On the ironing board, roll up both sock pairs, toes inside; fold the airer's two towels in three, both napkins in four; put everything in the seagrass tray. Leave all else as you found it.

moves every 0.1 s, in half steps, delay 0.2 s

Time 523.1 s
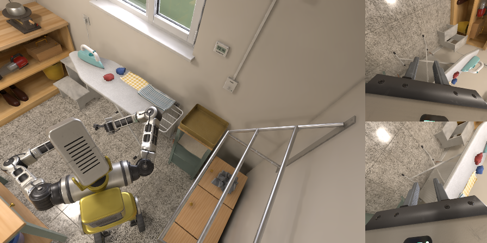C554 R426811443478581555470441575037e501732417 L376811423478581555469441575036e335773344

R509508513503500500497 L510508515503500500500
R517516532506500501500 L520516532504500502497
R529524548507500503500 L529524548505500504500
R531528554505500504500 L535528556507500503500
R535532561505500504500e536540502 L541532562507500503500
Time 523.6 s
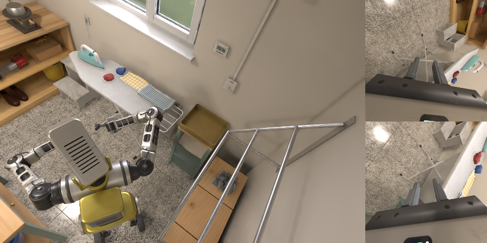C554 R428813447477579557470439573034e502734418 L378813427477580556470439574033e337775347

R536534562507500503500e537544501 L541532566507500503500
R538534561507500503500 L540532565507502503500
R533530558507500503497 L537530560507502503500
R527524549506500501500 L532526549507500503500
R522520538506500501500 L525520539507500503500
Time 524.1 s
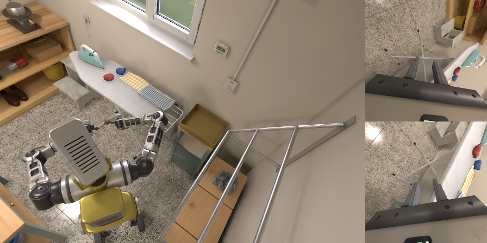C554 R437822463475575561472434570034e511743418 L389822444475576561472435570033e351779358

R515510521e513522498 L515510521
R505504507e509514499 L506502508
Re500500500
hold
R500500500
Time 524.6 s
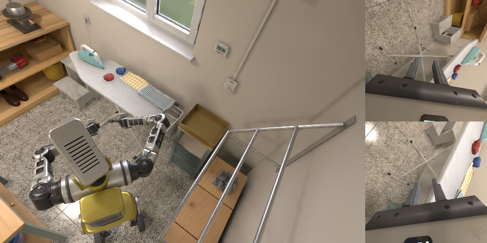C554 R441826470475573563472432568031e514748418 L393825451474573563473432568033e359781363

hold
hold
L497502500
R500506500e502510499 L500508500e496504501
R500516500e502518499 L500516500e497512502
R500524500e500524500 L500522500e498522501
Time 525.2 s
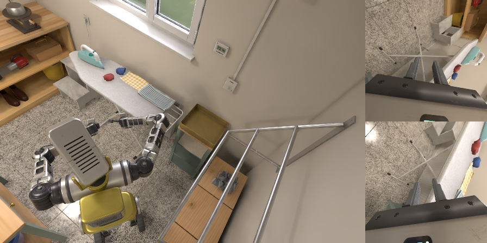C554 R441826470475573563472432568031e514747418 L393826451474573563473432568033e359781362

R500530500e500530500 L500530500e499530498
R500538500e500538500 L500538500e499538498
R500546500e500546500 L500546500e499544498
R500550500e500550500 L500552500e500548497
R500554500e498550501 L500554500e500548497
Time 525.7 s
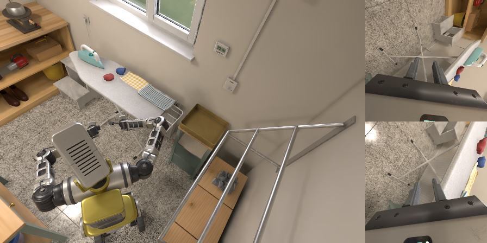C554 R441834470475573563472432568031e514754418 L393834451474573563473432568033e359787363

R500550500e498548501 L500550500e502546499
R500542500e500542500 L500542500e500542500
R500538500e500540500 L500538500e500540500
R500540500e500540500 L500540500e500540500
R500540500e500540500 L500540500e500540500
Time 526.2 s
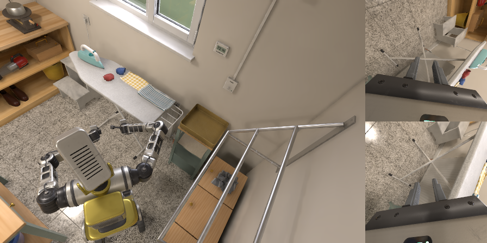C554 R441847470475573563472432568031e513767418 L393847451474573563473432568033e359800362

R500538500e500538500 L500538500e498540501
R500544500e500544500 L500542500e500544500
R500546500e500546500 L500544500e500544500
R500542500e500542500 L500542500e500542500
R500542500e500542500 L501542502e500542500
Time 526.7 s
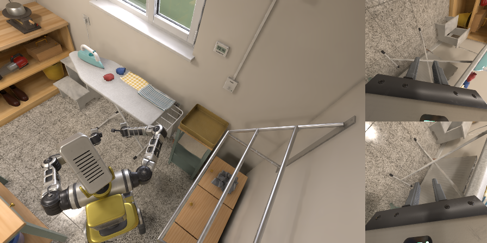C554 R441858470475573563472432568031e514778418 L393858451474573563473432568033e359811362

R500542500e500542500 L500542500e500542500
R500542500e500542500 L500542500e499542498
R500538500e500540500 L500538500e499540498
R500538500e500538500 L500538500e500540500
R500542500e500542500 L500542500e500540500
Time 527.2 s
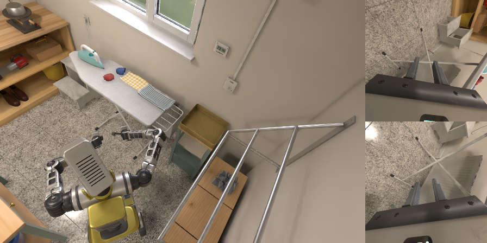C554 R441869470475573563472432568031e513789418 L393869451474573563473432568033e359822362

R500542500e500542500 L502542499e500540500
R500540500e500540500 L500540500e500540500
R500540500e500540500 L500540500e499540498
R500538500e500538500 L500538500e499540498
R500540500e500538500 L500540500e500540500
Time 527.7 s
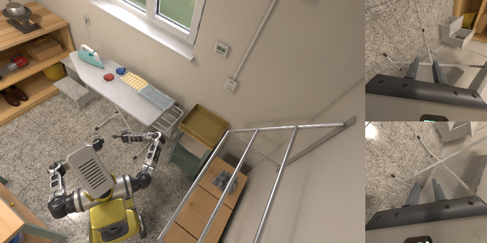C554 R441880470475573563472432568031e513800418 L393880451474573563473432568033e359833362

R500540500e500540500 L500540500e498540501
R500542500e500544500 L500542500e498542501
R500544500e502546499 L500544500e499546498
R500544500e500544500 L500546500e499546498
R502546499e500544500 L500546500e500544500
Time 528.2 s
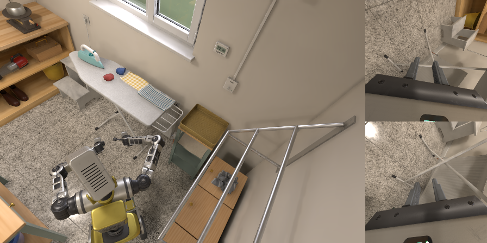C554 R441891470475573563472432568031e513811418 L393891451474573563473432568033e359843363

R500544500e500544500 L500544500e500544500
R500540500e500542500 L500540500e499542498
R500534500e502536499 L500534500e497538500
R500526500e502530499 L500526500e497532502
R500518500e502522499 L500518500e498522501
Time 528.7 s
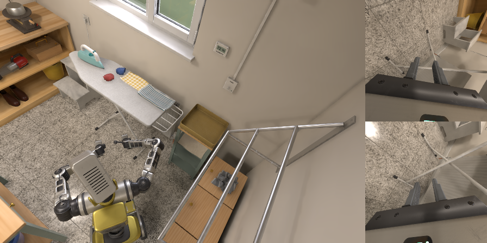C554 R441902470475573563472432568031e514823418 L393902451474573563473432568033e359855362

R500508500e500510500 L500510500
hold
hold
hold
hold
R500502500 B500500495
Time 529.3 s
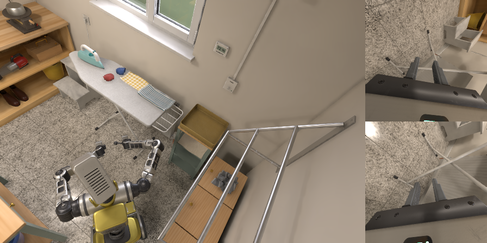C554 R441905470475573563472432568031e514827418 L393905451474573563473432568033e359860363

B499500486
B497500475
R503500500 B495500466
L503500500 B493500457
B492500448
R502500499 B491501440
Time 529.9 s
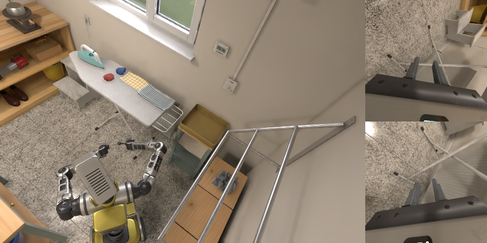C554 R452905469479573565477432570031e521827412 L402905453479573565477432569033e362860367

B490501433
R502500499500502500500 B490501428
B489501424
R500502500 L501500502 B489501421
B488501418
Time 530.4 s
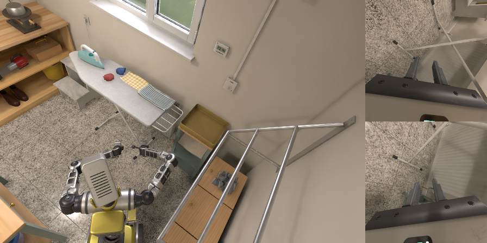C554 R488905460494573568493432573031e543827389 L437905455494573568494432573033e379860381

L502500499 B488501418
B488501419
B489500421
B489500423
B489501428
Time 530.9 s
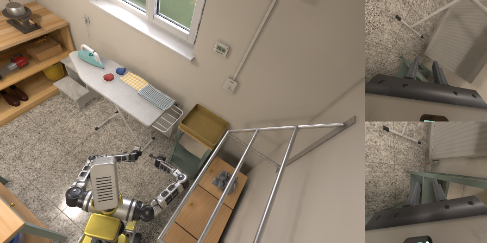C554 R531905436515573566516432572031e563827352 L481905447514573567515432571033e403860393

B490501434
L498500501 B492501441
B493500448
R498500501 B494500457
B495500467
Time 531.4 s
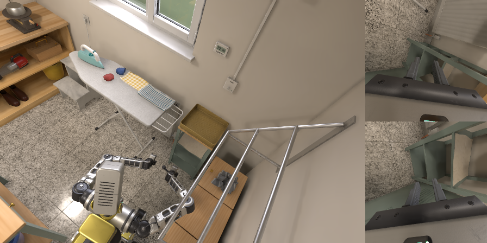C554 R561905405531573561533432565031e570827316 L515905429530573561533432565033e427860397

R500500503 L498500501 B496500476
B498500486
R500500503500498500500 L497500502 B502500495
B511500500
B523500501
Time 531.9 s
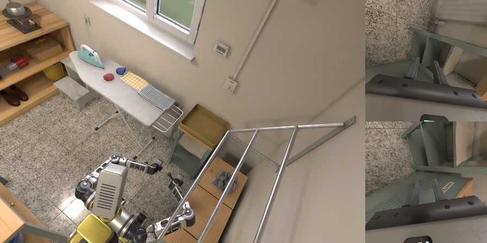C554 R572905390538573557541432561031e570827300 L529905418537573557540432561033e437860397

R500502500 B537500500
B549500500
B557500500
B562500500
B563500500
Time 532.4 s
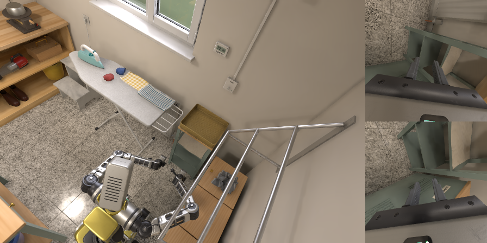C554 R580905402537573557540432561031e578827312 L536905431538573557540432561033e444860409

B561500500
B555500500
B546500500
B535500500
B522500500
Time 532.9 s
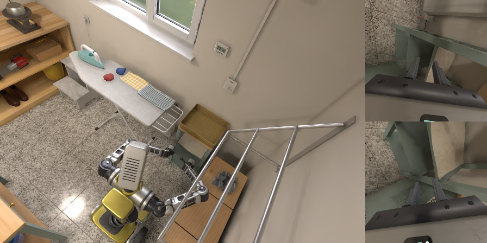C554 R597906429537573557540432561031e596827339 L554905458537573557540432561033e462860436

hold
hold
R500500500500500500514 L500500500500500500512 B500500500
R508506504502500499500 L506506505502500499500
R515512507502500499510 L512512511502500499515
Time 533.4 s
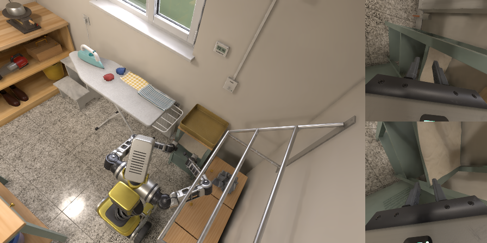C554 R603905438537573557540432561031e602827348 L560905466537573557540432561033e468860444

R520514511503500498500 L518516512503500498500
R525518514503500498500 L521518517
R527524518503500498500 L524524520503500498500
R527524520503500498500 L523524523
R525526522503500498500 L522526521503502498500
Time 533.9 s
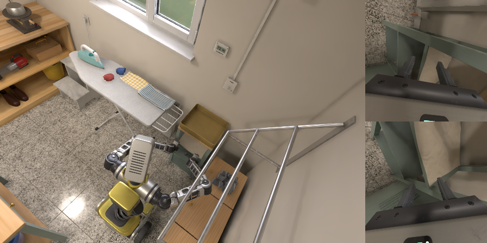C554 R607909440538572558539430560055e601830349 L563909469538572558540430560055e471861443

R525526522503502498500 L523524523
R519524521 L520526522502500499500
R518524519 L517524520
R513520518 L513520518502500499500
R509516513 L510516515
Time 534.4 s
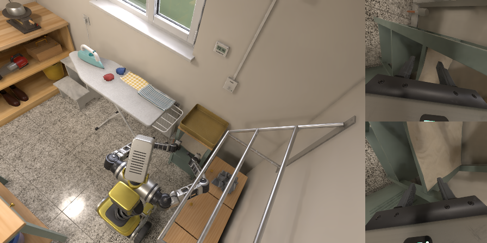C554 R614915446540570559539428558055e599836354 L569915476539570560539428558055e477863438

R506508508
L501502502
hold
hold
R501504502 L501504502
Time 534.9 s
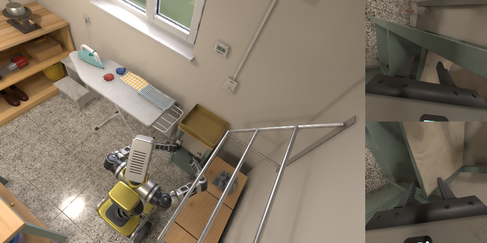C554 R616919449540570560539428558055e597839357 L572919478540569560538428558055e480863436

R502508503 L502510503
R502512503 L502512503
R502510503 L502510503
R501506502 L501506502
hold
hold
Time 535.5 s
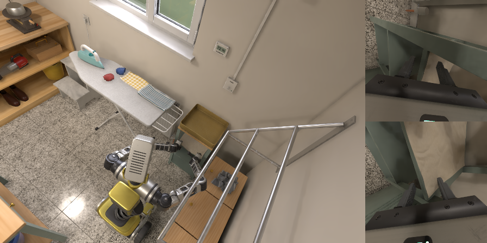C554 R617921450540570560538428558055e597841358 L572921479540569560538428558055e482864434

hold
R500506500500500500497 L502504503500500500497
R501508502 L503508505
R501510502 L503510505
R501508502 L503508505
L502506503
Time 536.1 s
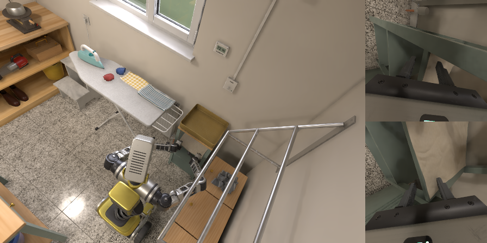C554 R617922450540570560538428558052e596842358 L572922480540569560539428558052e482864434

hold
R500502500
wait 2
R500504500 L500502500
R500506500 L500506500
R500508500 L500508500
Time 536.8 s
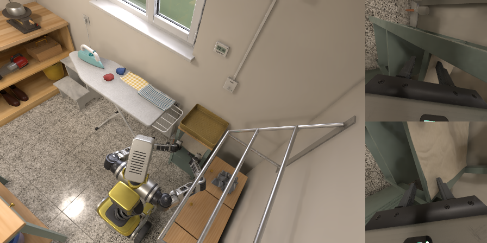C554 R617923450540569560538428558053e596843359 L573923480540569560539428557052e484864432

R500510500 L500508500
hold
hold
R498506497498500501494e500494503 L498506497498500501494
R497502495 L497502495
